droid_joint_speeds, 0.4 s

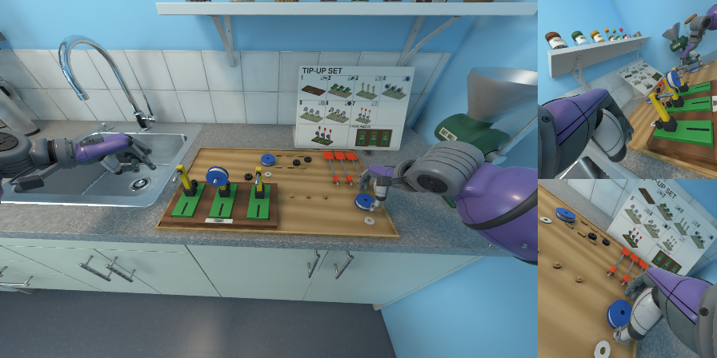R joints 64 63 -43 120 45 -74 49, 501 -263 38, 0 0 -100, 100 -2 0, 62, tips 15 8 124, 24 85 125, 6 85 125, -10 40 66. L joints 47 75 -22 91 132 -49 -60, 520 334 114, 28 -41 -87, -62 61 -49, 0, tips 21 -44 80, 17 -48 125, 6 -43 74, -10 -40 66. Torso joints 445. Base. Head 2 44. Camera 163 3 423, 72 3 -69, 4 -100 0

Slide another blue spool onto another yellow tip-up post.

[-0.06, -0.01, -0.02, -0.03, -0.06, 0.06, 0.01, 0.51, 0.000, 0.011, 0.000, 0.000, -0.016, 0.000, 0.000, -0.016, 0.000, 0.000, 0.000, 0.000, 0.00, 0.00, 0.00, 0.00, 0.00, 0.00, 0.00, 1.00, 0.000, 0.000, 0.000, 0.000, 0.000, 0.000, 0.000, 0.000, 0.000, 0.000, 0.000, 0.000, 0.000, 0.000, 0.000, 0.000, 0.00, 0.00]
